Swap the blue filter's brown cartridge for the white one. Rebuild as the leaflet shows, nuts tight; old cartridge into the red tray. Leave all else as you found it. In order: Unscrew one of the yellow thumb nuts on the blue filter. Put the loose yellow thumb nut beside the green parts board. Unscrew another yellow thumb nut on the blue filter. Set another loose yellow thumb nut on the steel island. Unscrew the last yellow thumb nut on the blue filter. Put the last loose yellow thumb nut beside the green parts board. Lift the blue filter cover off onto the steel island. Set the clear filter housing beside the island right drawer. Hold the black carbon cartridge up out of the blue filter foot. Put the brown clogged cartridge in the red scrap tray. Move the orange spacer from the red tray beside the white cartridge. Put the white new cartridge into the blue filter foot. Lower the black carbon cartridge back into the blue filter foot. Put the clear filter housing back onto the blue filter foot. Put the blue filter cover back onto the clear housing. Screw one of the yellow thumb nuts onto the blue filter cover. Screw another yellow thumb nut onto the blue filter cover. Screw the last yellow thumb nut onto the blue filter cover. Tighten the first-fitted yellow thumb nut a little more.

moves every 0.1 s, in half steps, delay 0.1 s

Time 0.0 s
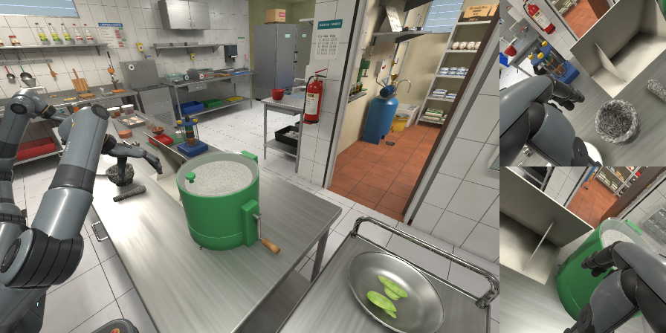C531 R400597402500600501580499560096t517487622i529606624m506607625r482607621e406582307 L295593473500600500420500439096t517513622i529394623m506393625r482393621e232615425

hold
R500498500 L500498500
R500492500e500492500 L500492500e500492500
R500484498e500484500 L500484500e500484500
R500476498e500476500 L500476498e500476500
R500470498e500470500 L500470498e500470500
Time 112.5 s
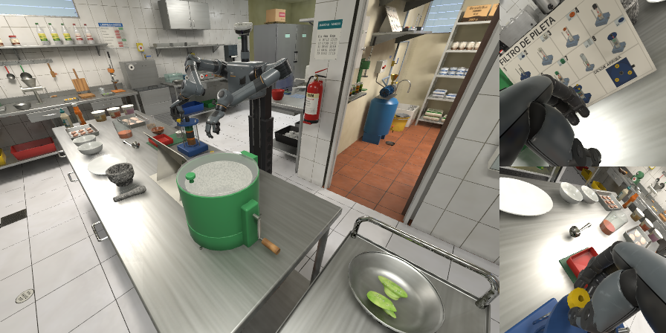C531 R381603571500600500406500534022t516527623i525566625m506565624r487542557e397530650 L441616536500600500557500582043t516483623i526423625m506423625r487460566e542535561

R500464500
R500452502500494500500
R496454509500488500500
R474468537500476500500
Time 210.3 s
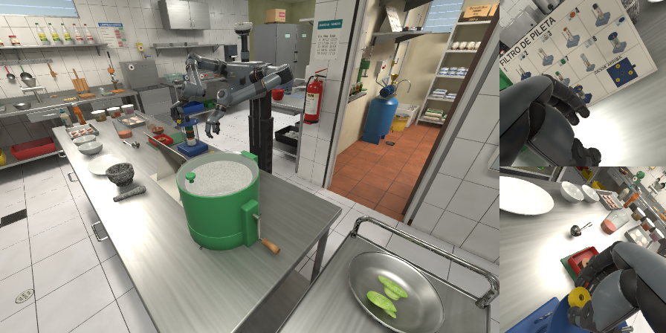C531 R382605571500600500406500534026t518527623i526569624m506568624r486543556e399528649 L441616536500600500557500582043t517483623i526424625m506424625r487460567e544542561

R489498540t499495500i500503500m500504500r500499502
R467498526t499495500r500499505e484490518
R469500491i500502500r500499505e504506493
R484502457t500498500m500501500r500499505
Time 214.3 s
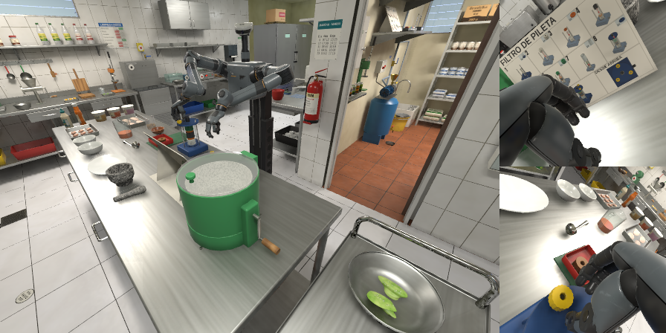C531 R379605577500600499406500534035t517520624i526572625m506572624r487540566e395525654 L442616536500600500557500582043t517483623i526424625m506424625r487460567e544542561

R479502445i500501500
R479500443t507505500
R510502453t507511500
R551504470
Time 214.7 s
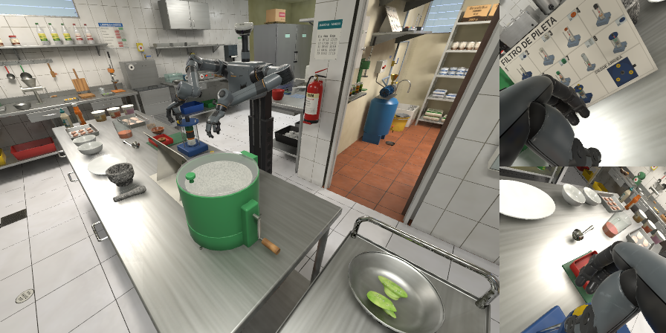C531 R376605567500600500406500534038t517518624i526573625m506573624r487540566e400531647 L442616536500600500557500582043t517483623i526424625m506424625r487460567e544542561

R553500506t500502500
R536496541t499499500e484464520
R528498557
R523498556m500490498
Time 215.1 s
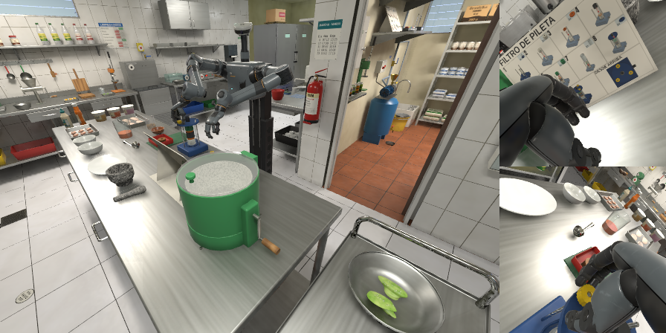C531 R384605569499600499406500533040t517521624i526575625m506580626r487540566e402529647 L441616535500600500557500582043t517483623i526424625m506424625r487460567e544542560

R503500540m500492498
R479500515i499492499m500499500
R472500486
R480502468i500499500
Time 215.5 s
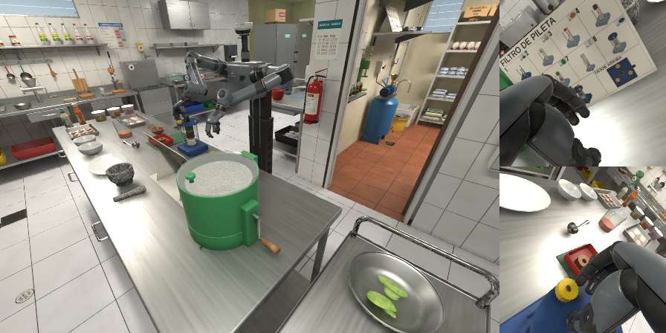C531 R382605574500600499406500534035t517521624i526572625m506572624r487540566e397526651 L442616536500600500557500582043t517483623i526424625m506424625r487460567e544542561

R490502474i500501500m500501500
hold
hold
hold
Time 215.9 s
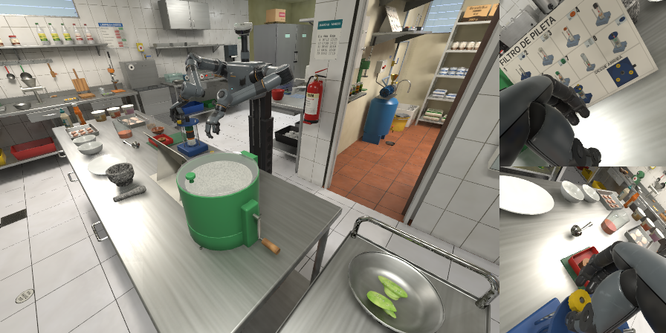C531 R381606571500600500406500534036t517521624i526573625m506573624r487540566e399528649 L442616535500600500557500582043t517483623i526424625m506424625r487460567e544542561

hold
hold
R500502498
hold
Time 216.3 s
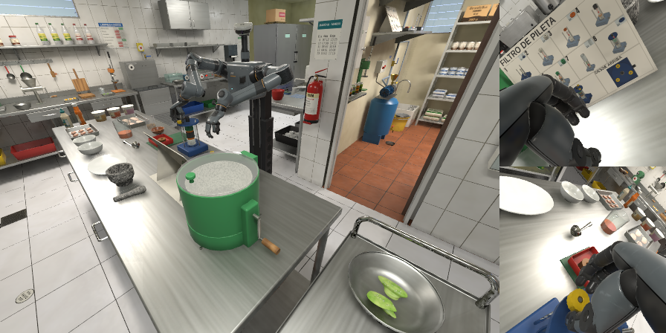C531 R381605571500600500406500534036t517521624i526573625m506573624r487540566e399528649 L441616536500600500557500582043t517483623i526424625m506424625r487460567e544542561

R500500500
hold
hold
hold
R509502521
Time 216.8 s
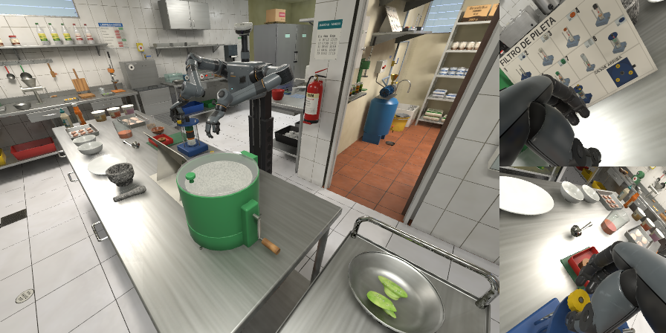C531 R381605571500600500406500534036t517521624i526573625m506573624r487540566e399528649 L441616536500600500557500582043t517483623i526424625m506424625r487460567e544542561

R513502538
R493498539
R469498524e486488518
R469502491
